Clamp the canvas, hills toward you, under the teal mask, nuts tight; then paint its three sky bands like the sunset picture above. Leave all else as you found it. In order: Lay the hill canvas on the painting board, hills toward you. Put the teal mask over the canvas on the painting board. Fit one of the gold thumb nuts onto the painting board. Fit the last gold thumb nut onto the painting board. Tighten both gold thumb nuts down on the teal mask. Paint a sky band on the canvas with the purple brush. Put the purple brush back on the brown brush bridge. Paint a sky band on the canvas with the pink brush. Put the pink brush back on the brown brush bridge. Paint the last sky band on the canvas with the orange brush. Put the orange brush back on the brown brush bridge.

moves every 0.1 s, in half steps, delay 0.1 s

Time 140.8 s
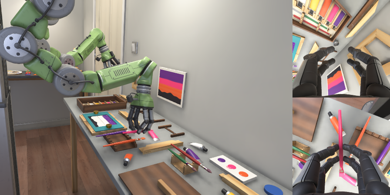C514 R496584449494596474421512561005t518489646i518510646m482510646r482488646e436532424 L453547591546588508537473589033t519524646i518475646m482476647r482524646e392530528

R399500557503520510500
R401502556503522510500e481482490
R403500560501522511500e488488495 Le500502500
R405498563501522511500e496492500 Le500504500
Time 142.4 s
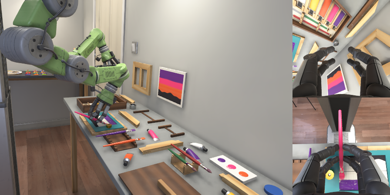C514 R444589487457587475451500587005t518489646i518510646m482510646r482488646e436524434 L453547592546588508537473589033t519524646i518475646m482476647r482524646e392531528

R472500545
R463500566
R454500582
R449500587
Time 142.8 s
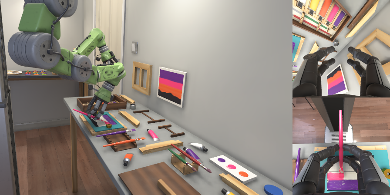C514 R438589498457587475451501587005t518489646i518510646m482510646r482488646e437524441 L453547591546588508537473589033t519524646i518475646m482476647r482524646e392531528

R452500583
R456500574
R466500555
R475498534
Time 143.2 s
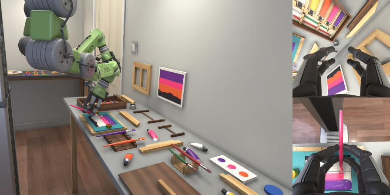C514 R429589515457587475451501587005t518489646i518510646m482510646r482488646e437523455 L453547592546588508537473589033t519524646i518475646m482476647r482524646e392531528

R482500512
R486500496
R498500480
R510500467
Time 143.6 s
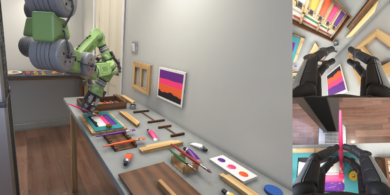C514 R425589517457587475451500587005t518489646i518510646m482510646r482488646e436522458 L453547592546588508537473589033t519524646i518475646m482476647r482524646e392531528

R526500447
R537500430
R544500417
R546500413e500510436
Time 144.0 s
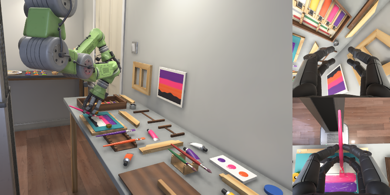C514 R431589506457587476451500587005t518489646i518510646m482511646r482489646e436523450 L453547592546588508537473589033t519524646i518475646m482476647r482524646e392531528

R544500417e498506442 Le501504502
R540500423
R533500439
R523502454
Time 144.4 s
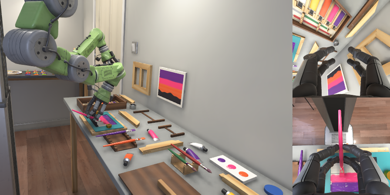C514 R440589490457587476451499587005t518489646i518510646m482511646r482489646e435524437 L453547591546588508537473589033t519524646i518475646m482476647r482524646e392531528

R512502473
R506498485499500498500
R497482490504500491500e489502481
R496466489509500484500e480504463
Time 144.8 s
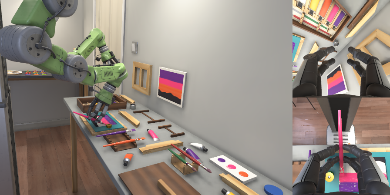C514 R442588486458587476451500587005t518489645i518510646m482511646r482489646e435524433 L453547592546588508537473589033t519524646i518475646m482476647r482524646e392531529

R511462478513500477500e475510450 Le501500502
R535472463515500474500
R561492449513500474500
R580508443512500475500
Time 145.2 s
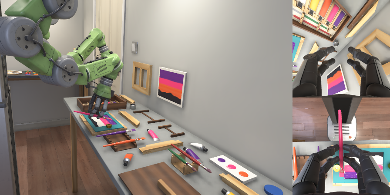C514 R447582481473595486451499587005t518489645i518510646m482511646r482489646e430526423 L453547591546588508537473589033t519524646i518475646m482476647r482524646e392531529

R588518441512500475500
R591520441513500477500
R591520441511500478500
R588522443511500478500
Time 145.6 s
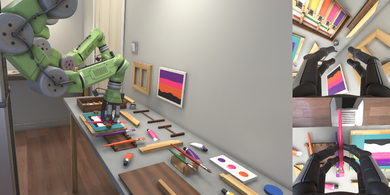C514 R466586469488599495451499587005t518489645i518510646m482511646r482489646e424533415 L453547591546588508537473589033t519524646i518475646m482476647r482524646e392531529

R568534454507500480500
R547546470506500485500
R524548485
R509542495
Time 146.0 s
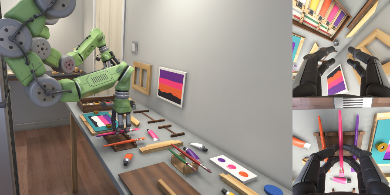C514 R479593461499600500452500587005t518489645i518510646m482511646r482489646e420540413 L453547591546588508537473589033t519524646i518475646m482476647r482524646e392531529

R500526500
hold
hold
hold
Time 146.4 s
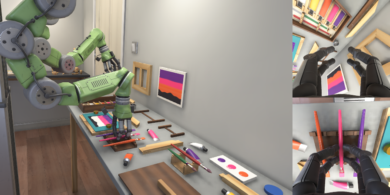C514 R479598461500600500451500587005t518489645i518510646m482511646r482489646e420542413 L453547591546588508537473589033t519524646i518475646m482476647r482524646e392531529

Rt500508497i500489496m500488496r500512496
Rt500501500i500499500m500499500r500501500
Rt500499500i500501500m500501500r500499500
Rt500499499i500501499m500501499r500499499
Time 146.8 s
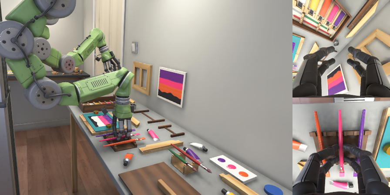C514 R479598461500600500451500587007t518488646i518511647m482512647r482488647e420542413 L453547591546588508537473589033t519524646i518475646m482476647r482524646e392531529

Rt500498499i500501499m500501499r500498499
Rt500498500i500502500m500502500r500498500
Rt500491501i500511500m500510500r500491500
Rt500491501m500510500r500491500
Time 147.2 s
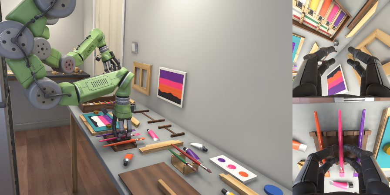C514 R479598461500600500451500587012t518485646i518513646m482514647r482485646e420542413 L453547591546588508537473589033t519524646i518475646m482476647r482524646e392531529

Rr500493500
hold
hold
hold
R498486496
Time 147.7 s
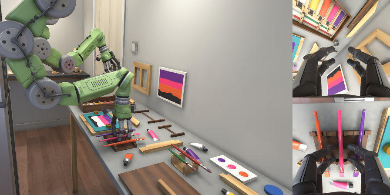C514 R479598461500600500451500587030t518477646i518523646m482523646r482477646e420542413 L453547591546588508537473589033t519524646i518475646m482476647r482524646e392531529

R500464496
R508456482
R523464458
R529488445
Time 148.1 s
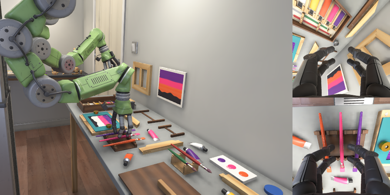C514 R480592460500600500451500587030t518477646i518523646m482523647r482477646e420540413 L453547591546588508537473589033t519524646i518475646m482476647r482524646e392531529

R524516453
R515534469
R506538485
R500530496
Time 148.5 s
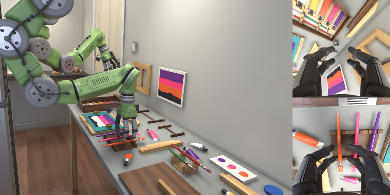C514 R485594451499600500451500587030t518477646i518523646m482523647r482477646e419541414 L453547591546588508537473589033t519524646i518475646m482476647r482524646e392531529

hold
hold
hold
Rt500505500i500496500m500495500r500504500
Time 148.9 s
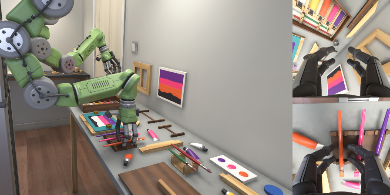C514 R485598451500600500451500587030t518477646i518523646m482523647r482477646e418542414 L453547591546588508537473589033t519524646i518475646m482476647r482524646e392531529

hold
Rt500505500i500496500m500495500
Rt500505500i500496500m500495500r500504500
Rt500505500i500496500m500495500r500504500
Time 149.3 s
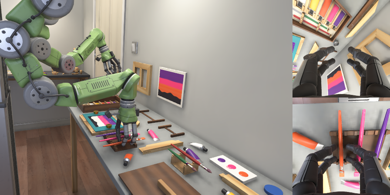C514 R485598451500600500451500587021t518483646i518519646m482519647r482481646e418542414 L453547591546588508537473589033t519524646i518475646m482476647r482524646e392531529

Rt500505500i500496500m500495500r500504500
Rt500505500i500496500m500495500r500504500
Rt500505500i500496500m500495500r500504500
Rt500505500i500496500m500495500r500504500
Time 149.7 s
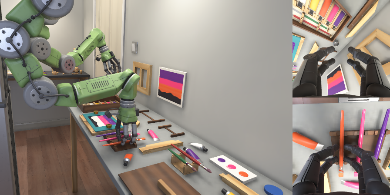C514 R485598451500600500451500587010t518489647i518515646m482513647r482485646e418542414 L453547591546588508537473589033t519524646i518475646m482476647r482524646e392531529

Rt500499500i500496500m500499500r500504500
Rt500504498i500495498m500494497r500504498
Rt500510495i500487494m500485493r500513494
Rt500516492i500480490m500478489r500520490
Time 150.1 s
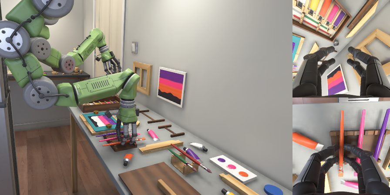C514 R485598451500600500451500587007t518490647i518513646m482511647r482487646e418542414 L453547591546588508537473589033t519524646i518475646m482476647r482524646e392531529

Rt500516492i500479490m500477489r500521490
R499490498m500478489
R499474498
R499462498
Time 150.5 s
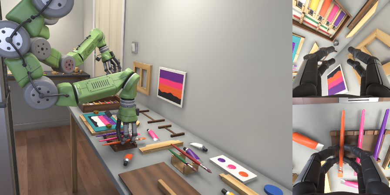C514 R485596451500600500451500587005t518491646i518512646m482510646r482488646e418542414 L453547591546588508537473589033t519524646i518475646m482476647r482524646e392531529

R499458498
R499468498
R499484498
hold
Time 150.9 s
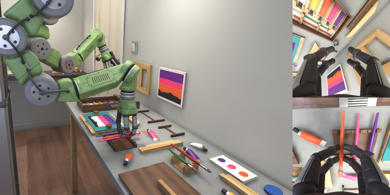C514 R485589450500600500451500587005t518491646i518512646m482510646r482488646e419540414 L453547591546588508537473589033t519524646i518475646m482476647r482524646e392531529

hold
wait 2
R538498500499496498500
R580500500497492495500
R606500502494488494500
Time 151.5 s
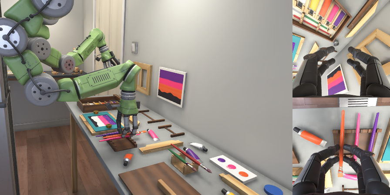C514 R488589450500600500451500587005t518491646i518512646m482510646r482488646e421540415 L453547591546588508537473589033t519524646i518475646m482476647r482524646e392531529

R610500497494488494500
R607498478494484494500
R600498457493482492500
R589498438490478490500
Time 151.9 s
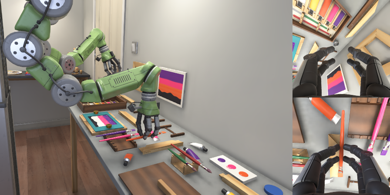C514 R510590449503600496443505582005t518491646i518512646m482510646r482488646e437541423 L454547592546588508537473589033t519524646i518475646m482476647r482524646e392531529

R580498425487474489500
R570496414486472487500
R566494407484470488500
R555492404483468489500
